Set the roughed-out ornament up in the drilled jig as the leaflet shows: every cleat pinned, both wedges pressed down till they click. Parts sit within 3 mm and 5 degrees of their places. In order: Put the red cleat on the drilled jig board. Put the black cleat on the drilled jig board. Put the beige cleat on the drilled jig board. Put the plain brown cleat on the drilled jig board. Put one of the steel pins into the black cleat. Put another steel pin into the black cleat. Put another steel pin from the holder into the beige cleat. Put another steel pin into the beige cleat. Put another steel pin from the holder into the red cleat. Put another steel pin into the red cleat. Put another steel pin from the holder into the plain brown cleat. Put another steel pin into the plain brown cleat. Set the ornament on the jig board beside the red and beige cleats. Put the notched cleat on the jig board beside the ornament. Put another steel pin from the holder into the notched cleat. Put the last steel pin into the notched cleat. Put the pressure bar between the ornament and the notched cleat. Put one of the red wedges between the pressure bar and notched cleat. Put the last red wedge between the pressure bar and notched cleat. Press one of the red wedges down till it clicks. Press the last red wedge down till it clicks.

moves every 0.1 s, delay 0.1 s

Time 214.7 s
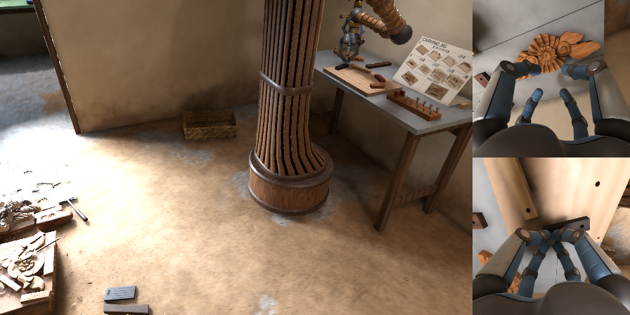C535 R687684795499600500408500539011t500485679i515500679m500515679r485500679e717615695 L716667876500600500426500567062t500541679i541500679m500459679r459500678e611590875

R499508498
hold
hold
hold
hold
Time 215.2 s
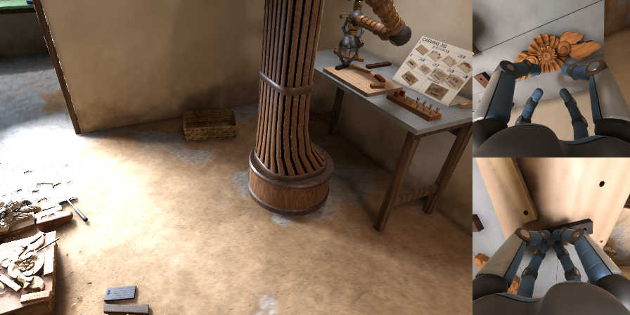C535 R687687795500600500408500539011t500485679i515500679m500515679r485499679e716616694 L716667876500600500426500567062t500541679i541500679m500459679r459500678e611590875

R499500499t500502499i495500498m500496498r505500498
Rt500499500i499500500m500499500r501500500
Ri501500500m500501500r499500500
Rt500498500i502500500m500502500r498500500
Ri502500499m500502499r498500499
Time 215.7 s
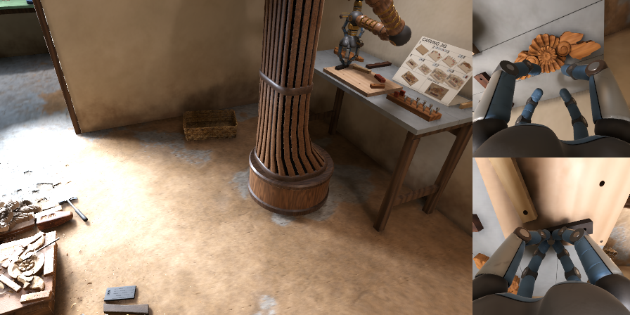C535 R687687795500600500408500539014t500483679i516500679m500517679r483500679e716616694 L716667876500600500426500567062t500541679i541500679m500459679r459500678e611590875

R500498499t500497499i503500499m500503499r497500499e503496502
R500491499t500492500i508500500m500508500r492500500
R500484497i508500500m500508500
R502482490
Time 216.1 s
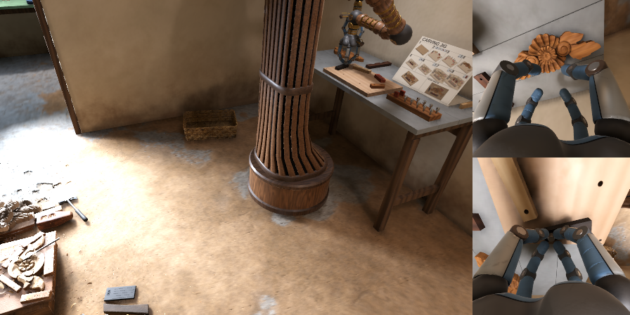C535 R687685795500600500408500539024t500478679i521500678m500521679r478500679e717615694 L716667876500600500426500567062t500541679i541500679m500459679r459500678e611590875

R506485481
R510490468
R514495457
R516498452e509501454
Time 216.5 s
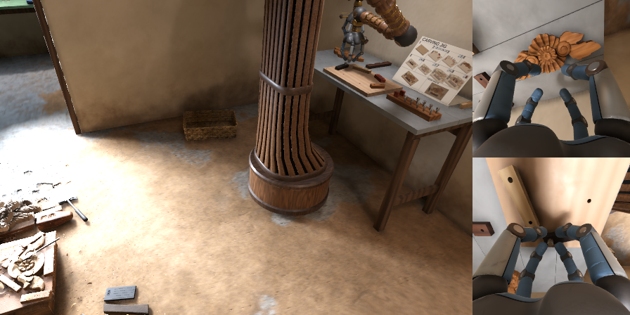C535 R691679784500600501408500539032t500475679i525500678m500526679r475500679e720615686 L716667876500600500426500567062t500541679i541500679m500459679r459500678e611590875

R516499451
R516500450
R516500450
R516500451
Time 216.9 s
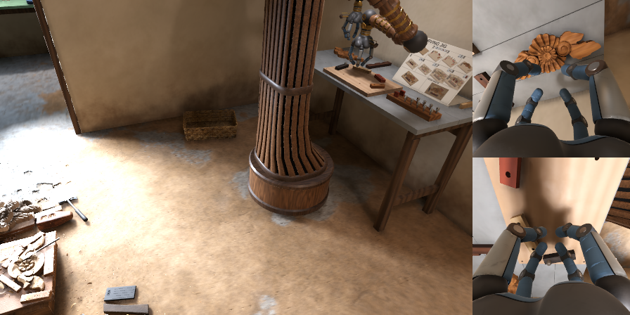C535 R699679760500600501408499539032t500475679i525500679m500526679r474500679e722616658 L716667876500600500426500567062t500541679i541500679m500459679r459500678e611590875

R516500451
R516500450
R517500450
R517501450
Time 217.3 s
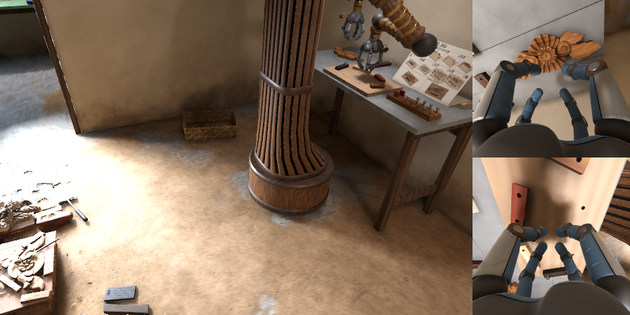C535 R705679741500600501408500539032t500475679i525500679m500526679r474500679e721614640 L716667876500600500426500567062t500541679i541500679m500459679r459500678e611590875

R516500450
R516500450499499500500
R516500451
R516500451
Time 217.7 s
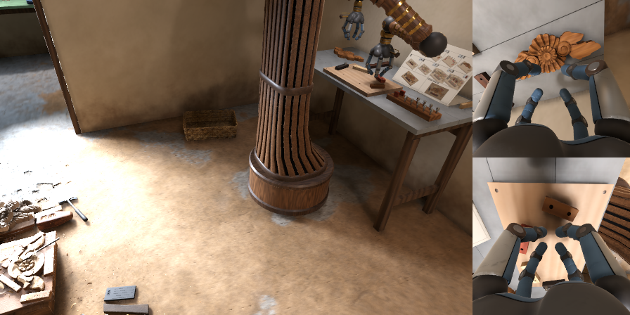C535 R713679719500600501407500538032t500475679i525500679m500526679r474500679e718606617 L716667876500600500426500567062t500541679i541500679m500459679r459500678e611590875

R516499451
R516499450
R516500451
R516500451
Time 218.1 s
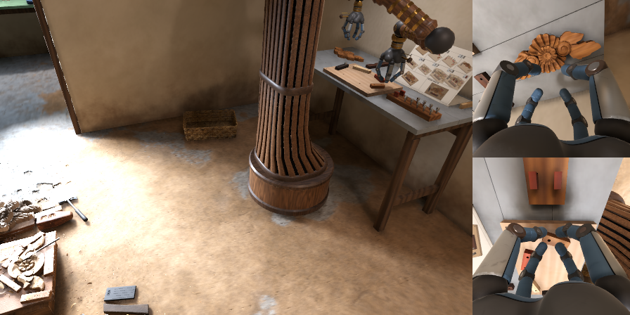C535 R720679698500600501407500538032t500474679i525500679m500526679r474500679e710596596 L716667876500600500426500567062t500541679i541500679m500459679r459500678e611590875

R516499451e477479466
R515500452
R515500453
R515501455
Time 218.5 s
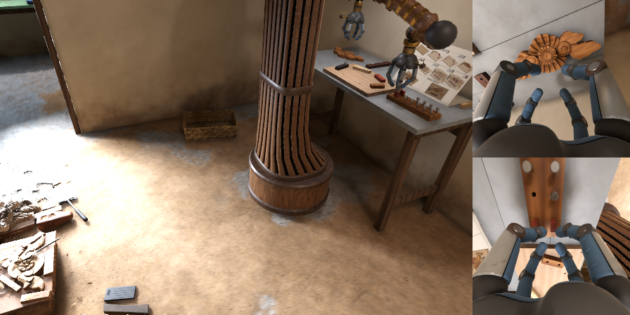C535 R727679676500600501407500538032t500474679i525500679m500526679r474500679e699586580 L716667876500600500426500567062t500541679i541500679m500459679r459500678e611590875

R514503459
R509506470
R505507482
R502505492
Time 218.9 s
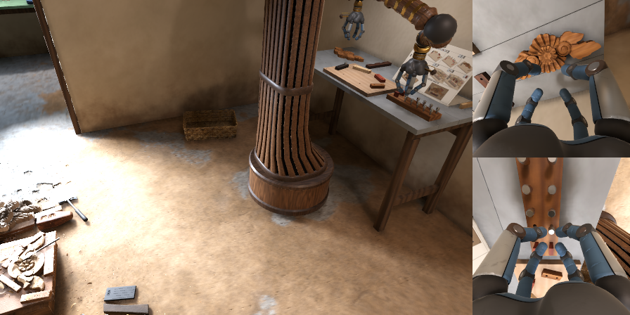C535 R733682660500600501407500538032t500474679i526500679m500526679r474500679e691578571 L716667875500600500426500567062t500541679i541500679m500459679r459500678e611590875

R500501498
hold
hold
hold
hold
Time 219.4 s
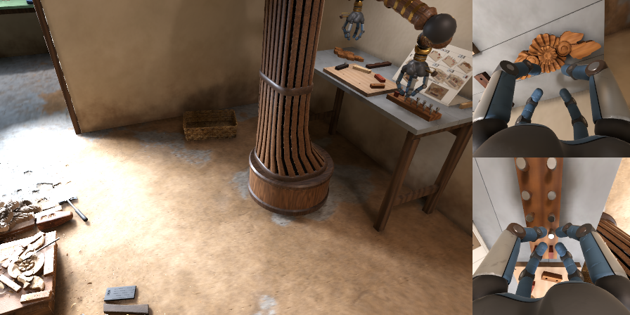C535 R733682659500600500407500538032t500474679i526500679m500526679r474500679e690578570 L716667875500600500426500567062t500541679i541500679m500459679r459500678e611590875

hold
R499500501
hold
R499499500
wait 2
R499505499t500505500i496500500m500496500r506500500
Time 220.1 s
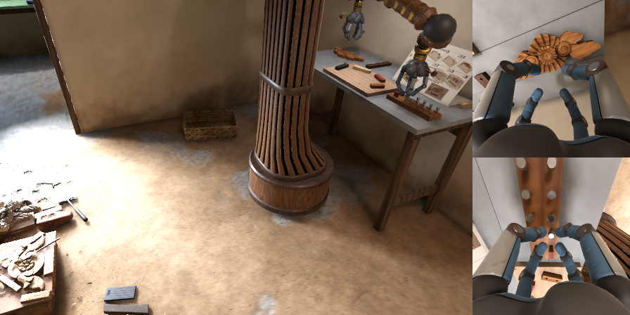C535 R733682660500600500407500538032t500474679i526500679m500526679r474500679e690578570 L716667876500600500426500567062t500541679i541500679m500459679r459500678e611590875

R499511499
R499513500t500505500i496500500m500496500
R499511500t500505500i495500500m500495500r506500499
R499506500t500505500i495500500m500495500r506500500
